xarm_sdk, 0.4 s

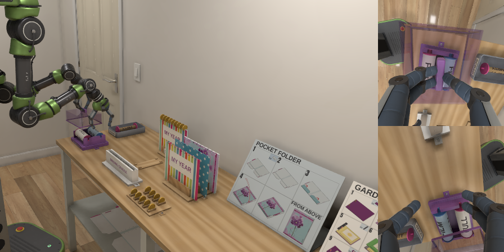R 426 -304 162, 0 1 -100, -86 52 1, 72, tips 0 -45 145, 12 44 147, -12 44 147. L 490 -104 205, 5 1 -100, 96 -26 5, 8, tips 0 11 146, 12 -14 145, -12 -14 145. Base. Camera -878 -1596 825, 82 46 -34, 51 -86 5
right.set_servo_cartesian([425.7, -303.7, 162.1, 179.6, 0.5, -121.2])
right.set_gripper_position(485)
right.move_thumb(0.0, -45.0, 145.4)
right.move_index(11.5, 44.0, 146.7)
right.move_middle(-11.5, 44.0, 146.5)
left.set_servo_cartesian([490.0, -103.8, 204.6, 177.3, -1.4, 74.8])
left.set_gripper_position(54)
left.move_thumb(0.0, 11.1, 145.7)
left.move_index(11.5, -14.2, 145.2)
left.move_middle(-11.5, -14.0, 145.2)
base.move(0.0, 0.0, 0.0)

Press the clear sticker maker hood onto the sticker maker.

right.set_servo_cartesian([421.3, -359.3, 169.8, 179.9, 0.2, -124.7])
right.set_gripper_position(509)
right.move_thumb(0.0, -47.0, 145.3)
right.move_index(11.5, 44.8, 146.7)
right.move_middle(-11.5, 44.7, 146.5)
left.set_servo_cartesian([473.5, -158.8, 196.1, 176.4, -1.4, 68.5])
left.set_gripper_position(0)
left.move_thumb(0.0, -8.9, 135.7)
left.move_index(11.5, 1.9, 138.2)
left.move_middle(-11.5, 3.8, 137.2)
base.move(0.0, 0.1, 0.0)
